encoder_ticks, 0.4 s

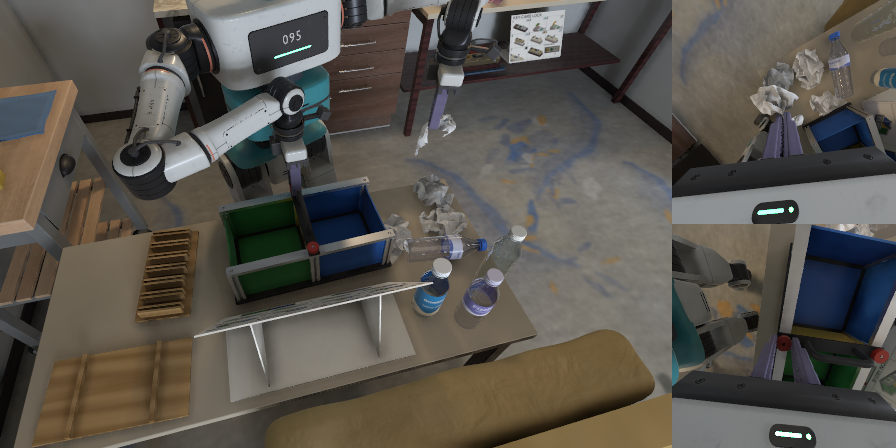R joints 80 35 -85 134 -96 96 -154, 290 -106 927, 0 -1 -100, 95 -32 0, 26. L joints 104 58 -89 115 -78 98 -72, 398 251 1038, 0 -1 -100, 76 -65 0, 2. Torso joints 381. Base. Camera 892 -409 1616, -50 36 -79, 58 82 1
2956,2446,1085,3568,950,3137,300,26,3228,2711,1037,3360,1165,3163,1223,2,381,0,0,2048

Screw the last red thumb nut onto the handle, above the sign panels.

2951,2447,1079,3566,941,3134,298,17,3228,2711,1037,3360,1166,3164,1223,0,381,0,0,2048
